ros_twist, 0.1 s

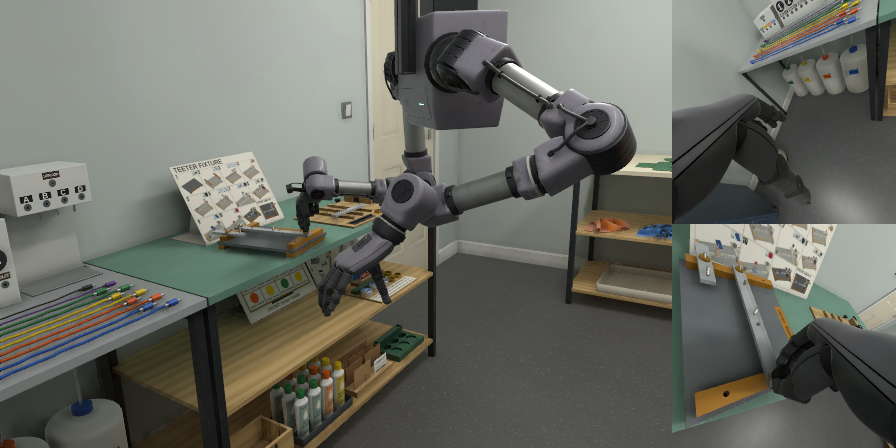R 335 -393 76, 1 1 -100, 15 -99 -1, 18, tips 14 30 124, 22 63 125, 5 63 125, -12 43 56, -28 39 51. L 320 390 133, 0 0 -100, -100 0 0, 96, tips 15 12 123, 26 -105 124, 5 -106 125, -16 -106 122, -40 -102 103. Base. Camera 496 1330 541, -15 -96 -26, -99 16 -4

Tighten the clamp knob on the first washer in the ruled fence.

right_twist: {linear: {x: 0.001, y: 0.000, z: 0.005}, angular: {x: 0.02, y: 0.00, z: -0.51}}
right_gripper: {position: 0.003}
right_thumb: {thumb_x: 0.000, thumb_y: 0.000, thumb_z: 0.000}
right_index: {index_x: 0.000, index_y: 0.000, index_z: 0.000}
right_middle: {middle_x: 0.000, middle_y: 0.000, middle_z: 0.000}
right_ring: {ring_x: 0.000, ring_y: 0.000, ring_z: 0.000}
right_little: {little_x: 0.000, little_y: 0.000, little_z: 0.000}
left_twist: {linear: {x: 0.000, y: 0.000, z: 0.000}, angular: {x: 0.00, y: 0.00, z: 0.00}}
left_gripper: {position: 0.096}
left_thumb: {thumb_x: 0.000, thumb_y: 0.000, thumb_z: 0.000}
left_index: {index_x: 0.000, index_y: 0.000, index_z: 0.000}
left_middle: {middle_x: 0.000, middle_y: 0.000, middle_z: 0.000}
left_ring: {ring_x: 0.000, ring_y: 0.000, ring_z: 0.000}
left_little: {little_x: 0.000, little_y: 0.000, little_z: 0.000}
cmd_vel: {linear: {x: 0.000, y: 0.000}, angular: {z: 0.00}}
